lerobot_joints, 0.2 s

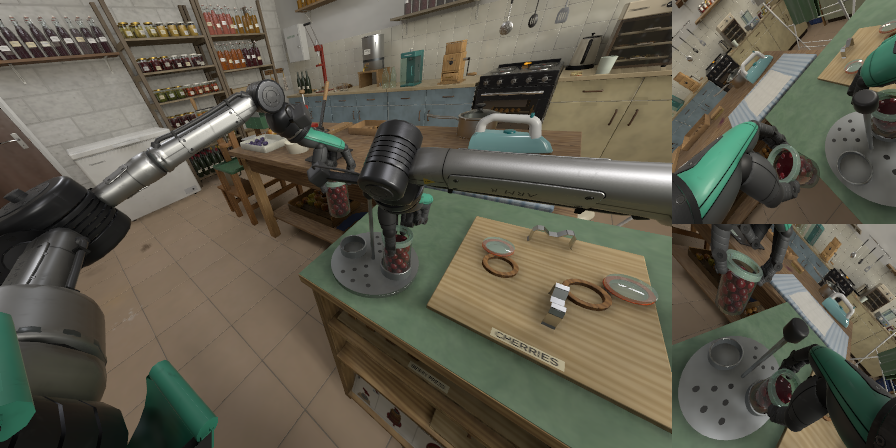R joints 114 0 -89 89 -118 85 -99, 508 166 96, 1 -1 -100, 99 15 1, 46, tips 15 16 124, 24 76 125, 6 78 125, -10 42 56, -22 42 51. L joints 117 73 -86 95 97 -69 -3, 579 338 154, -1 0 -100, -90 43 1, 46, tips 15 -17 124, 24 -78 125, 6 -78 126, -10 -43 55, -22 -42 51. Torso joints 148. Base. Camera 190 51 382, 64 50 -58, 53 -84 -14
{"right_j1.pos": 113.5, "right_j2.pos": -0.1, "right_j3.pos": -89.1, "right_j4.pos": 88.7, "right_j5.pos": -118.1, "right_j6.pos": 85.3, "right_j7.pos": -98.8, "right_grip.pos": 48, "right_thumb_x.pos": 15.4, "right_thumb_y.pos": 16.3, "right_thumb_z.pos": 124.4, "right_index_x.pos": 23.9, "right_index_y.pos": 76.2, "right_index_z.pos": 125.4, "right_middle_x.pos": 6.0, "right_middle_y.pos": 77.9, "right_middle_z.pos": 125.2, "right_ring_x.pos": -9.9, "right_ring_y.pos": 42.0, "right_ring_z.pos": 56.0, "right_little_x.pos": -21.9, "right_little_y.pos": 42.2, "right_little_z.pos": 51.0, "left_j1.pos": 117.4, "left_j2.pos": 73.3, "left_j3.pos": -86.4, "left_j4.pos": 95.3, "left_j5.pos": 97.3, "left_j6.pos": -68.9, "left_j7.pos": -2.9, "left_grip.pos": 48, "left_thumb_x.pos": 14.8, "left_thumb_y.pos": -16.5, "left_thumb_z.pos": 124.2, "left_index_x.pos": 23.7, "left_index_y.pos": -77.5, "left_index_z.pos": 125.2, "left_middle_x.pos": 6.0, "left_middle_y.pos": -78.2, "left_middle_z.pos": 125.5, "left_ring_x.pos": -10.1, "left_ring_y.pos": -42.6, "left_ring_z.pos": 55.4, "left_little_x.pos": -22.0, "left_little_y.pos": -42.3, "left_little_z.pos": 50.5, "t1.pos": 148.4, "forward.pos": 0.0, "left.pos": 0.0, "turn_left.pos": 0.0}

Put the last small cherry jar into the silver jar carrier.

{"right_j1.pos": 113.4, "right_j2.pos": 0.0, "right_j3.pos": -89.2, "right_j4.pos": 88.9, "right_j5.pos": -118.2, "right_j6.pos": 85.2, "right_j7.pos": -98.7, "right_grip.pos": 34, "right_thumb_x.pos": 15.4, "right_thumb_y.pos": 15.2, "right_thumb_z.pos": 124.4, "right_index_x.pos": 24.0, "right_index_y.pos": 77.2, "right_index_z.pos": 125.4, "right_middle_x.pos": 6.0, "right_middle_y.pos": 78.9, "right_middle_z.pos": 125.2, "right_ring_x.pos": -9.9, "right_ring_y.pos": 41.2, "right_ring_z.pos": 55.9, "right_little_x.pos": -21.6, "right_little_y.pos": 42.3, "right_little_z.pos": 50.8, "left_j1.pos": 117.4, "left_j2.pos": 73.2, "left_j3.pos": -86.3, "left_j4.pos": 95.3, "left_j5.pos": 97.3, "left_j6.pos": -69.0, "left_j7.pos": -2.9, "left_grip.pos": 33, "left_thumb_x.pos": 17.8, "left_thumb_y.pos": -47.5, "left_thumb_z.pos": 116.3, "left_index_x.pos": 21.8, "left_index_y.pos": -60.9, "left_index_z.pos": 122.2, "left_middle_x.pos": 5.9, "left_middle_y.pos": -61.1, "left_middle_z.pos": 121.0, "left_ring_x.pos": -10.2, "left_ring_y.pos": -42.8, "left_ring_z.pos": 55.3, "left_little_x.pos": -21.4, "left_little_y.pos": -41.8, "left_little_z.pos": 50.8, "t1.pos": 148.4, "forward.pos": 0.0, "left.pos": 0.0, "turn_left.pos": 0.0}
